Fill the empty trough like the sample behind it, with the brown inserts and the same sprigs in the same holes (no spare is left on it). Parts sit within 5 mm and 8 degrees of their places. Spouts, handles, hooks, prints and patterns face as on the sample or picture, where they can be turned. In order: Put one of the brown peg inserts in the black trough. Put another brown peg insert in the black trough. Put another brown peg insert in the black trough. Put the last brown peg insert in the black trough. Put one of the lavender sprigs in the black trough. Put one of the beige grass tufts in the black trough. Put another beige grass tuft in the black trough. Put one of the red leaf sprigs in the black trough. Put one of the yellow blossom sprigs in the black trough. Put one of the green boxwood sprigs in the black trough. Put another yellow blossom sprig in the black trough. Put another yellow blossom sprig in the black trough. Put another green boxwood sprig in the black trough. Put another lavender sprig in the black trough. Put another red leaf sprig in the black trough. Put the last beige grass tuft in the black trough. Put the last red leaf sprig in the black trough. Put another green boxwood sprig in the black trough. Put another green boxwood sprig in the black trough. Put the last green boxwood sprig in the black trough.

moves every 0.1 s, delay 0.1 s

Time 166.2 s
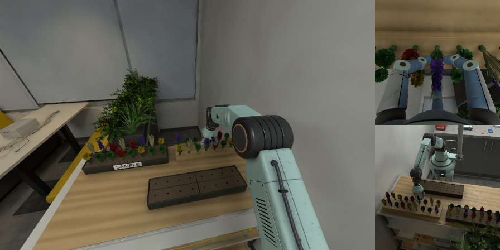C533 R531635405496597524406488531027t500477647i519511647m482510647e543546309

R500500500t500505498i494497498m504498498
Rm504497498
Ri494496498m505497498
hold
R500495500
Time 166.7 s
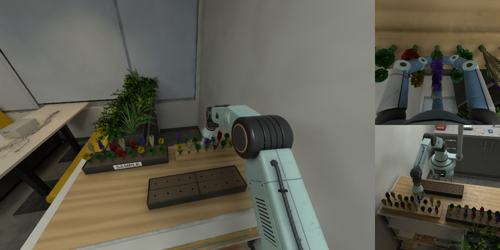C533 R531635405496597524406488531026t500478646i518510646m482510646e543546309

R500487500i494496497
R500480500t500505498
R500475500
R500471496m506497497
R500468489
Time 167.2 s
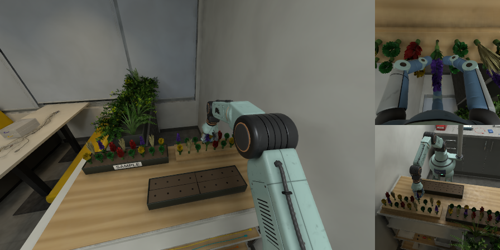C533 R531625405496597524406488531025t500479646i518510646m483510646e543544307

R500473476i494496497
R501485459
R501494448t500506498i493497497m506496498
R501496446
R501497447499501500500
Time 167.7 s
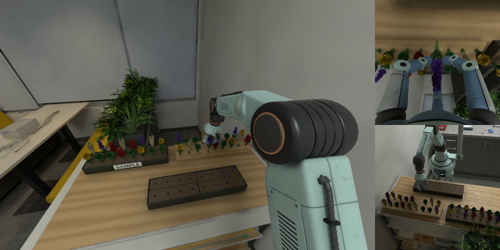C533 R532616386496597524406488531024t500479646i518510646m483510646e544530291

R501497447i493496497
R500498451
R500502458
R501508470
R501512486
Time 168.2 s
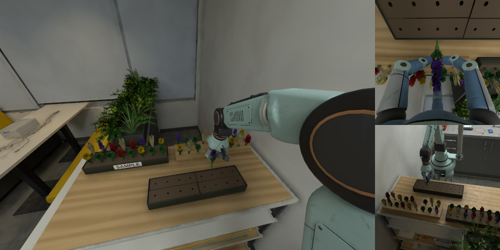C533 R532616360496597524406488532024t500479646i517510646m483510646e546518269

R500510497
hold
R500501501499500500500
hold
hold
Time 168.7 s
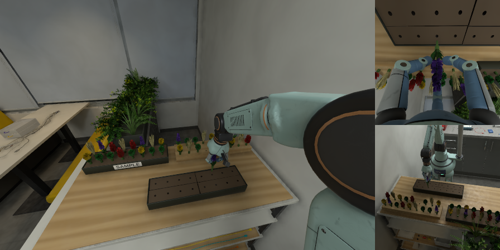C533 R532619358496597523406488532024t500479646i517510646m483510646e546517268

hold
R501501494
R502502489
R502504493
R501507499
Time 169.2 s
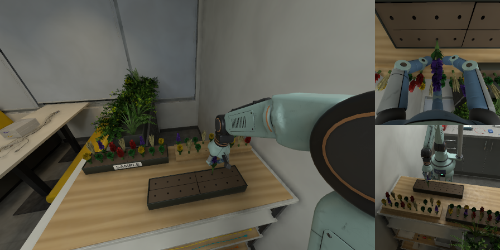C533 R533620355496597523406488532024t500479646i517510646m483510646e547517266

R500509503
R499509504
R499508502
R500507500
R501505499
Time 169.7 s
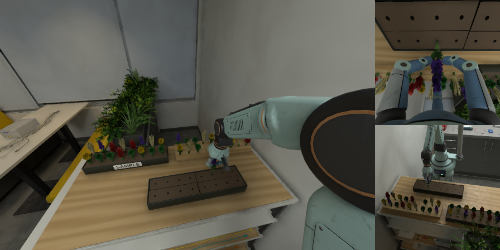C533 R533624356496597523406488532024t500479646i517510646m483510646e546517269

hold
hold
R500506500t500507498i492494496m509496496
R500510500t500511496i487491493m514493493
R500514500t500511495i486491492m515492492
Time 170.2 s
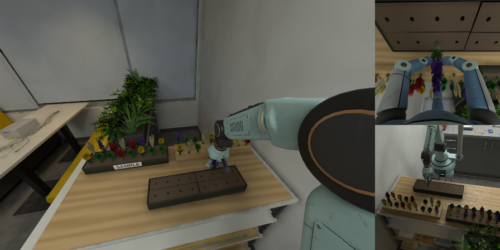C533 R533626356496597523406488532023t500480646i517510646m483510646e546518269

R500517500i485491492
R499517500
R500515500m513491493
R500509500
Rt500508497i489494495m510493495
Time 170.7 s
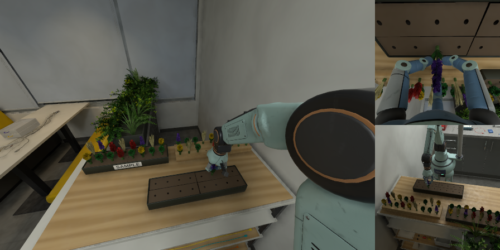C533 R533633356496597523406488532021t500481645i516509645m484510645e546519273

Rt500503499i497498499m504498499
Rt500499500i501501500m499501500
Rt500497500i503502500m497502500
Rt500496500i504502500m497502500
Rt500497500
Rt500498500
